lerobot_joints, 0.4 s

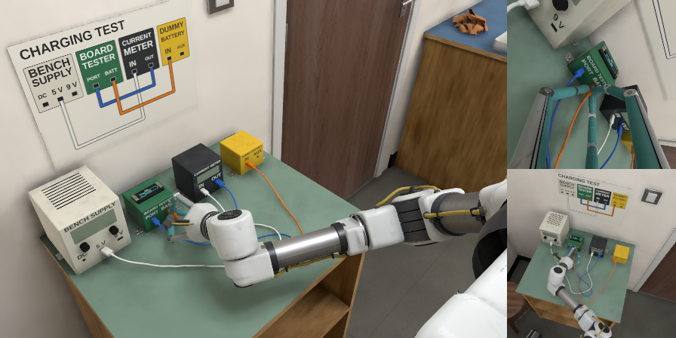R joints 39 24 -74 93 -17 -65 142, 714 -37 846, 87 -1 -50, 25 -86 44, 7, tips 0 -12 199, 3 2 196, -11 8 200. Torso joints 387. Camera 13 280 1593, 60 -49 -64, -64 -77 -1
{"j1.pos": 39.3, "j2.pos": 24.4, "j3.pos": -74.3, "j4.pos": 93.3, "j5.pos": -17.0, "j6.pos": -65.4, "j7.pos": 142.1, "grip.pos": 4, "thumb_x.pos": 0.0, "thumb_y.pos": -11.8, "thumb_z.pos": 198.8, "index_x.pos": 3.4, "index_y.pos": 2.3, "index_z.pos": 196.5, "middle_x.pos": -10.5, "middle_y.pos": 8.1, "middle_z.pos": 199.7, "t1.pos": 387.1}

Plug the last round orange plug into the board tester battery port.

{"j1.pos": 34.3, "j2.pos": 27.7, "j3.pos": -76.1, "j4.pos": 89.6, "j5.pos": -37.0, "j6.pos": -55.7, "j7.pos": 155.2, "grip.pos": 9, "thumb_x.pos": 0.0, "thumb_y.pos": -15.8, "thumb_z.pos": 198.8, "index_x.pos": 11.0, "index_y.pos": 6.1, "index_z.pos": 197.5, "middle_x.pos": -14.6, "middle_y.pos": 9.6, "middle_z.pos": 199.7, "t1.pos": 387.0}
